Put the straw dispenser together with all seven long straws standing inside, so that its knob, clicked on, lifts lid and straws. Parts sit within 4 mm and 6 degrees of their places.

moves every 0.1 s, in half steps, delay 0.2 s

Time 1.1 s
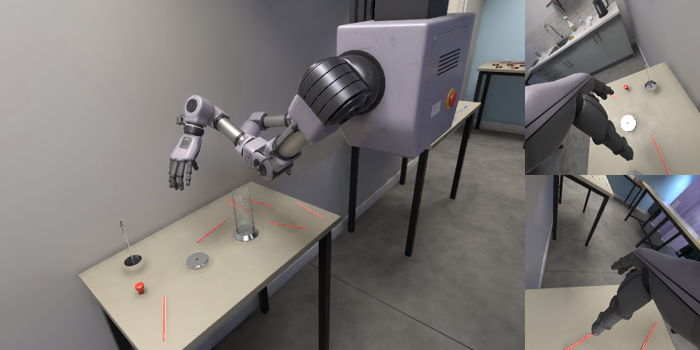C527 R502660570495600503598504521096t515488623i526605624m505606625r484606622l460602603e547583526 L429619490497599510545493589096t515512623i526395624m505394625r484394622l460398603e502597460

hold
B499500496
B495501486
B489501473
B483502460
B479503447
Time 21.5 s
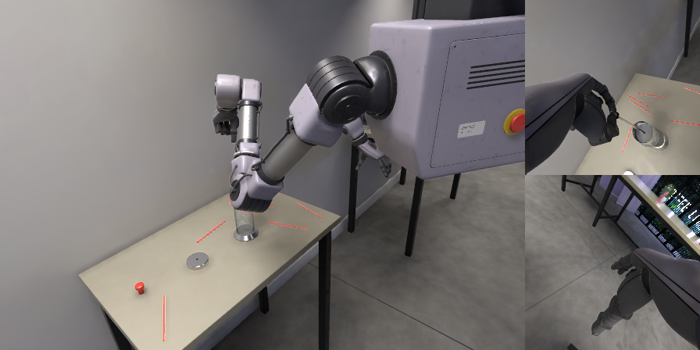C527 R605660558498600506592504462096t515488623i526605624m505606625r484606622l460602603e617583497 L470601511501600495529495404000t515463608i521447609m505455563r488457556l472461551e486606431

hold
hold
hold
hold
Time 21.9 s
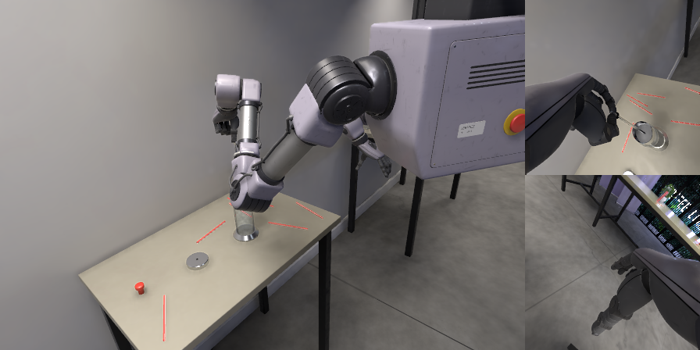C527 R605660558498600506592504462096t515488623i526605624m505606625r484606622l460602603e617583497 L470601511501600495529495404000t515463608i521447609m505455563r488457556l472461551e486606431

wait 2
L501502498
L501506498
L501510498
L501512498
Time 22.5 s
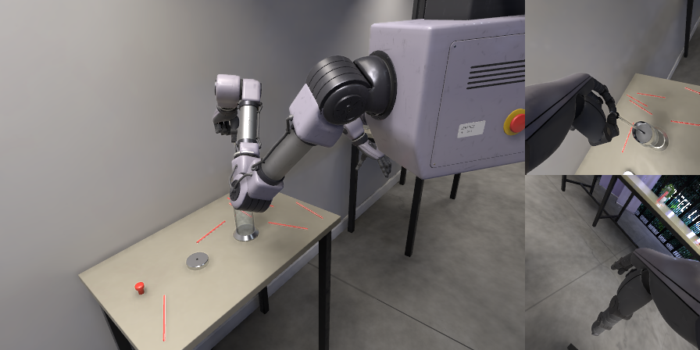C527 R605660558498600506592504462096t515488623i526605624m505606625r484606622l460602603e617583497 L470601511501600495529495404000t515463608i521447609m505455563r488457556l472461551e486606431

L501514498
L501514498
L500514500
L500510500
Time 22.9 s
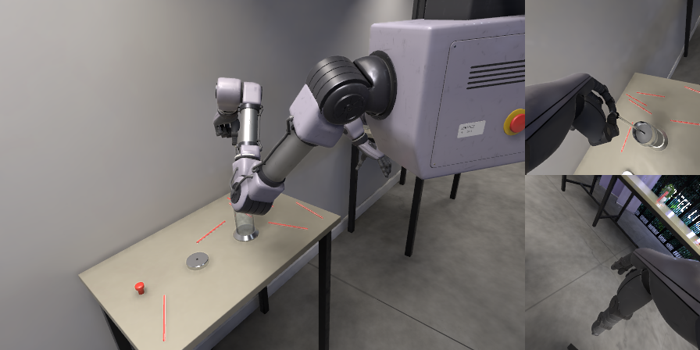C527 R605660558498600506592504462096t515488623i526605624m505606625r484606622l460602603e617583497 L470604511501600495529495404000t515463608i521447609m505455563r488457556l472461551e487608429

hold
hold
hold
hold
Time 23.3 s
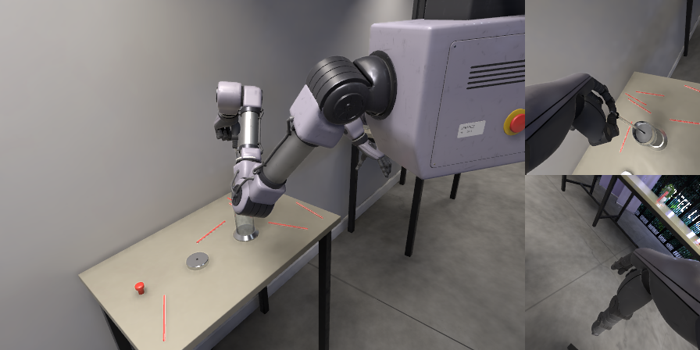C527 R605660558498600506592504462096t515488623i526605624m505606625r484606622l460602603e617583497 L470606511501600495529495404000t515463608i521447609m505455563r488457556l472461551e488608428

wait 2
L500512500
L501526498502502501500
L501548496504502501500
L500566493504500501500
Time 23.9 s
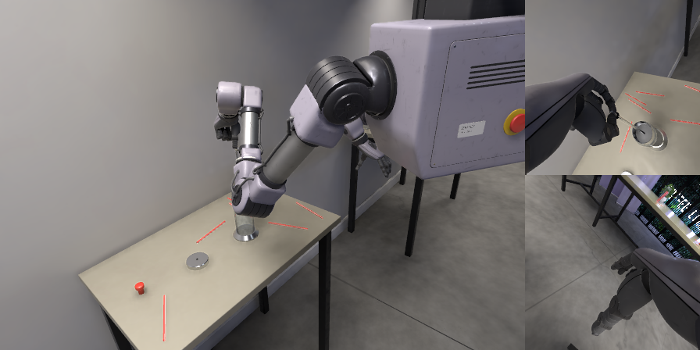C527 R605660559498600506592504462096t515488623i526605624m505606625r484606622l460602603e617583497 L470608511501600495529495404000t515463608i521447609m505455563r488457556l472461551e488609427

L501578491504500501500
L503582492506500499500
L501582491507500500500
L501580491506500502500
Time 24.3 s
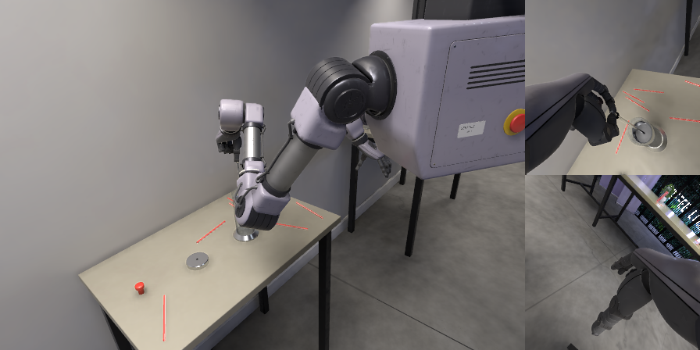C527 R605660558498600506592504462096t515488623i526605624m505606625r484606622l460602603e617583497 L470620509501600498528498404000t515463608i521447609m505455563r488457556l472461551e491613419

L500576493504500501500
L501566496504500501500
L500550497
L501538498t502495498i499505497l500499500
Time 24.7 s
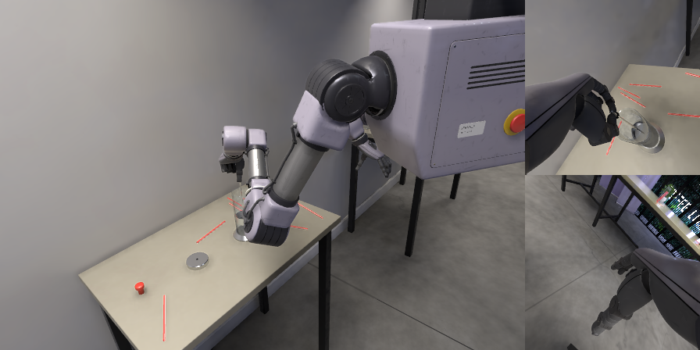C527 R605660558498600506592504462096t515488623i526605624m505606625r484606622l460602603e617583497 L471637508501600502528501404000t515463608i521447609m505455563r488457556l472461551e496617410

L500522500t501498499i500502499
L498514499t500501500i500499500l500501500
Ll500501500
L500502500t500501500i500499500
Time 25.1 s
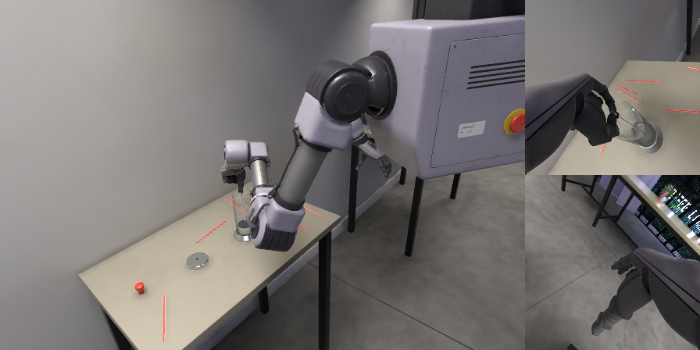C527 R605660558498600506592504462096t515488623i526605624m505606625r484606622l460602603e617583497 L471646507500600503528503404000t515463608i521447609m505455563r488457556l472460551e499618407

Lt500501500i500499500
Lt500503500i500497500
Lt501506500i501493500m500501503r500501503l500501502
Lm500501506r500501505l500501505
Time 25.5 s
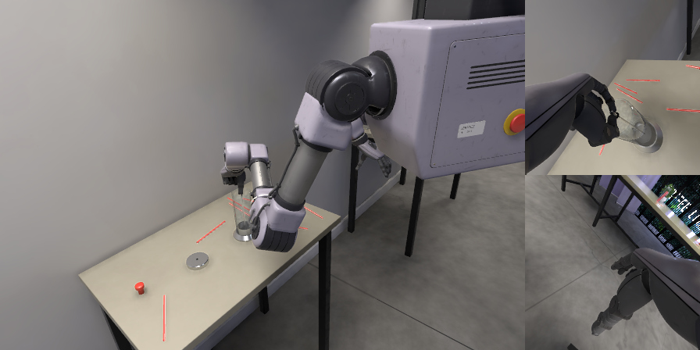C527 R605660558498600506592504462096t515488623i526605624m505606625r484606622l460602603e617583497 L470647507500600503528503404000t514464608i522446610m505455563r488457556l473461551e499618407

Lt501503500m500500507r500501505l500502505
Lt500500501m500500506r500501505l500501505
L500498500t500499500m500500506r500501505l500500504
L500486500r500502504
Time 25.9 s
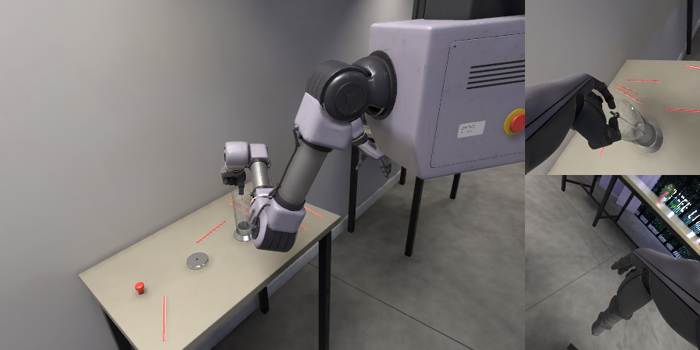C527 R605660558498600506592504462096t515488623i526605624m505606625r484606622l460602603e617583497 L471647507500600503528503404007t515470608i522439610m505456568r488458560l473462555e499618407

L500470500
L500450500m500500501
L500436500
L500444500
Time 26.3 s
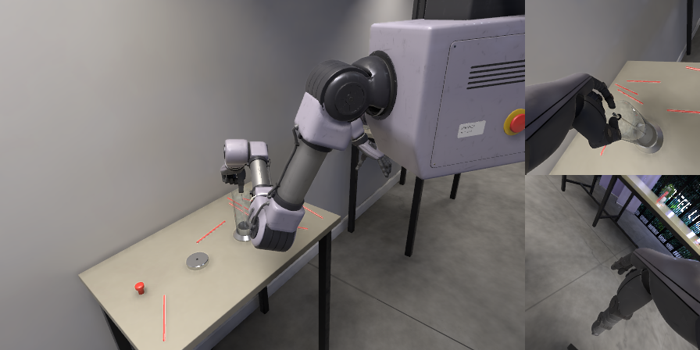C527 R605660558498600506592504462096t515488623i526605624m505606625r484606622l460602603e617583497 L471643507500600503528503404006t515469608i522439610m505456574r489460566l473462559e497617408

L499462502
L500482500
L500492500
hold
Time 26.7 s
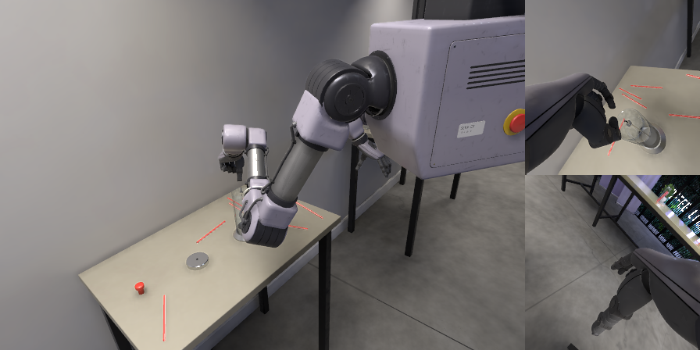C527 R605660558498600506592504462096t515488623i526605624m505606625r484606622l460602603e617583497 L470633507500600503528503404006t515469608i522439610m505456574r489460566l473462559e494616409

hold
hold
B506498500
B515493500
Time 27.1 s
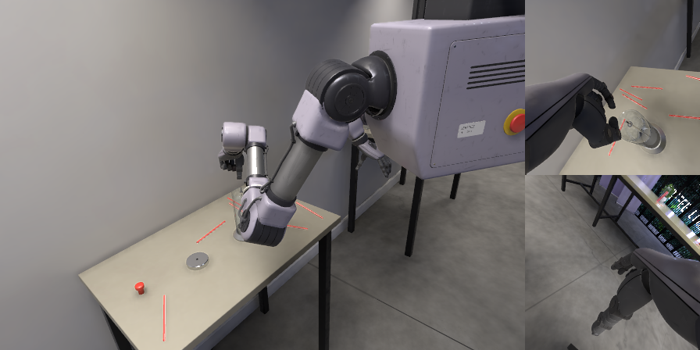C527 R605660558498600506592504462096t515488623i526605624m505606625r484606622l460602603e617583497 L470632507500600503528503404006t515469608i522439610m505456574r489460566l473462559e493615409

B527488500
B537484500
B545481499
B552478499
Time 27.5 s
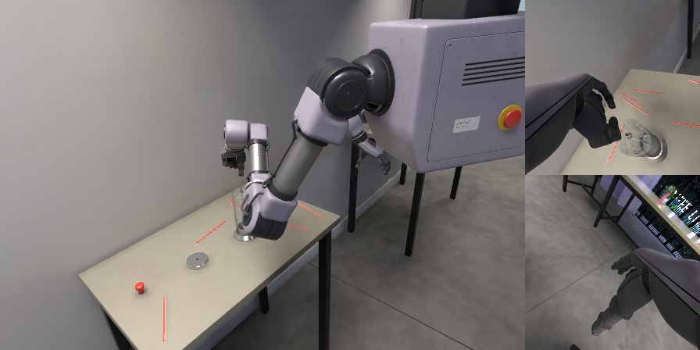C527 R606660567498600506592504462096t515488623i526605624m505606625r484606622l460602603e618583503 L472632516500600503528503404006t515469608i522439610m505456574r489460566l473462559e494615416

B556476500
B559475500
B561474500
B560475499
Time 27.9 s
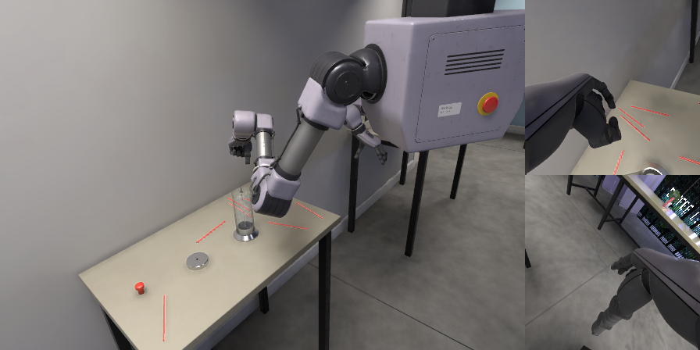C527 R612660594498600506592504462096t515488623i526605624m505606625r484606622l460602603e624583533 L478632544500600503528503404006t515469608i522439610m505456574r489460566l473462559e500615446

B556476499
B551478500
B543482500
B534486500
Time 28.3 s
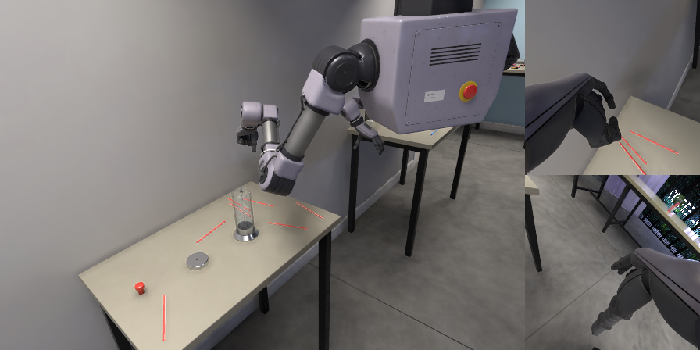C527 R618660621498600506592504462096t515488623i526605624m505606625r484606622l460602603e630583559 L483632571500600503528503404006t515469608i522439610m505456574r489460566l473462559e505615472

B525490500
B514494500
hold
hold
